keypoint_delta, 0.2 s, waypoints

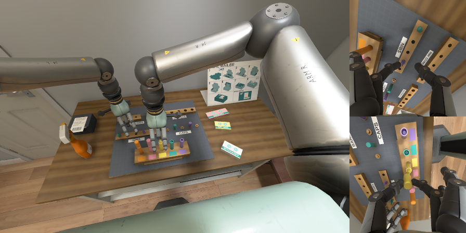R -70 488 302, 0 100 -3, 12 -3 -99, 13, tips 0 -16 144, 23 77 145, 0 14 146, -23 79 145. L -258 545 408, 4 100 -5, -51 6 86, 29, tips 0 24 145, 23 -99 133, 0 -23 147, -23 -103 129. Base. Camera 712, 0 78 63, 100 0 0

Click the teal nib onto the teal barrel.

R497504494501501485498501510t500513494i500500500m500480490r500500500 L461533493502500497497500505t500500500i500497497m500500500r500500501 B500500500
